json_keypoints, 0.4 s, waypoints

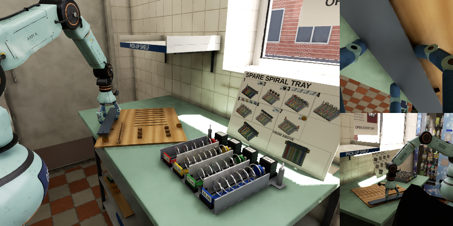R 423 414 31, 0 1 -100, 6 -100 -1, 79, tips 0 -53 147, 31 19 149, -47 25 146. Base. Camera 117 -648 451, 51 78 -35, 83 -55 0
{"arm": {"points": [423.4, 413.4, 150.8, 420.7, 463.5, 31.0, 426.2, 364.5, 30.5], "thumb": [0.0, -53.1, 147.0], "index": [31.3, 18.6, 148.6], "middle": [-47.2, 24.5, 146.3]}, "base": [0.0, 0.0, 0.000]}

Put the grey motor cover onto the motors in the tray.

{"arm": {"points": [424.2, 411.2, 161.7, 421.7, 454.1, 41.9, 426.4, 369.7, 41.4], "thumb": [0.0, -51.1, 146.0], "index": [23.5, 13.4, 146.4], "middle": [-44.0, 26.5, 146.3]}}
